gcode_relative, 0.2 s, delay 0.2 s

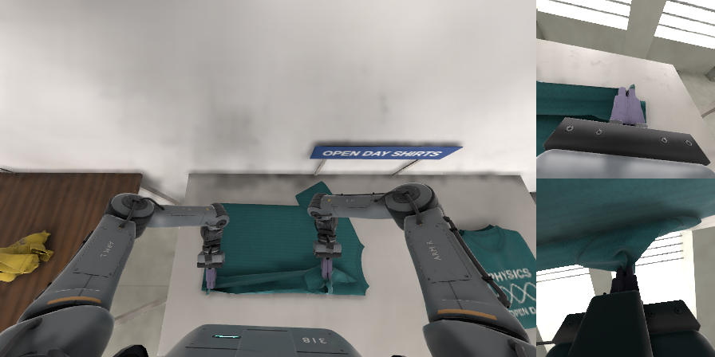R 137 -224 884, -94 -2 -34, 2 -100 0, 4. L 87 221 849, -94 -3 -35, -3 100 -1, 3. Base. Head 2 69. Camera 216 2 1679, 36 1 -93, 3 -100 0

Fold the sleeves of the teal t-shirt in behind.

T1 G91 G1 X-13.2 Y-1.3 Z25.3 A-0.2 B0.0 C0.3 S6.2
T2 G91 G1 X-3.8 Y0.2 Z13.0 A0.4 B0.5 C0.0 S0.0
